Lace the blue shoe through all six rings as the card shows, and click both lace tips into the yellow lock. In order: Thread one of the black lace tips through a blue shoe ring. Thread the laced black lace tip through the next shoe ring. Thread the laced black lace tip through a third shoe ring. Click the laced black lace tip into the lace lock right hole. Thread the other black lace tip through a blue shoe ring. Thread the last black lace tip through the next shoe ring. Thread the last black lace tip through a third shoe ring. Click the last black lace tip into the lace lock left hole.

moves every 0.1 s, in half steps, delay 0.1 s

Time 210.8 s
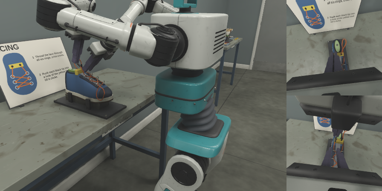C522 R435564492439570538552500585020e505491532 L421558501471594518552500585002e438503414

R478482514499500498500 L503506497483500475500e506500540
R484486512499500498500 L503504497487500479500
R490492506 L502504499491500487500
R494496502 L502502499495500494500
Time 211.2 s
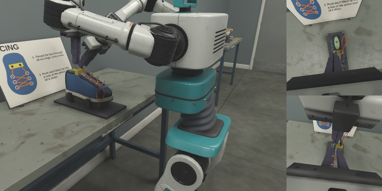C522 R431560495440571537552500585020e506490534 L422560501490599506552500585002e439503423

hold
R500500500
hold
hold
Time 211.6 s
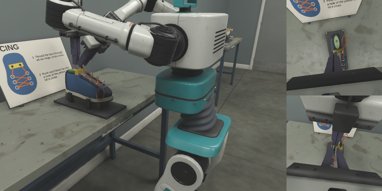C522 R430560496440571537552500585020e506490534 L422560501493600504552500585002e439504425

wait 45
R497506503499500498493
R493512504
R491516505
R490516504
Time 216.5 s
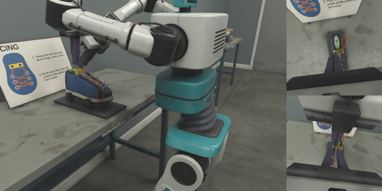C522 R429561496441572537552500585020e506491534 L422560501493600504552500585002e439504425

R494510502
hold
hold
R500498500500500500487
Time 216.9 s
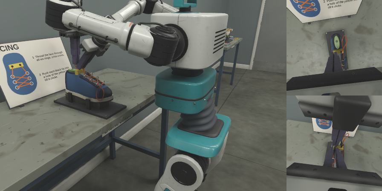C522 R428563497441572537552500585013e505493534 L422560501493600504552500585002e439504425

hold
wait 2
L501500502500500500510
L501500502500500500508
hold
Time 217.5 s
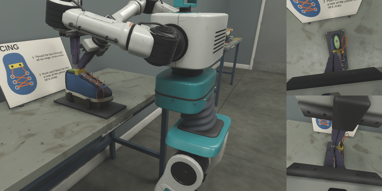C522 R428563497441572537552500585007e505493534 L422560501493600504552500585002e439504425

hold
hold
R500500500
L497500500500500500518
L491494502
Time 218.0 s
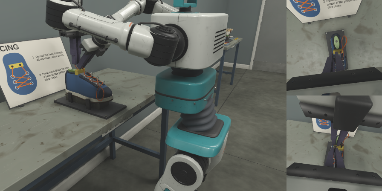C522 R428563497441572536552500585007e505493534 L422560501493600504552500585010e439504425

L483486504
R496494501501500502500 L465480488
R491490502502500506500 L447480464
R484484500501498507500 L436482441e495494454
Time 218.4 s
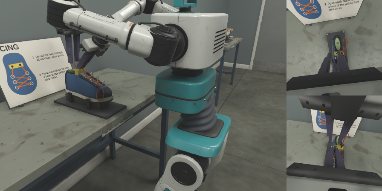C522 R428563497440571537552500585007e505493534 L418557501493600504553500585028e439503425

R477478498499494508500 L437486427
R467470499495490512500 L450494414501500502500
R459464496489484515500 L464504407
R454462492486480515500 L476512402e497510410
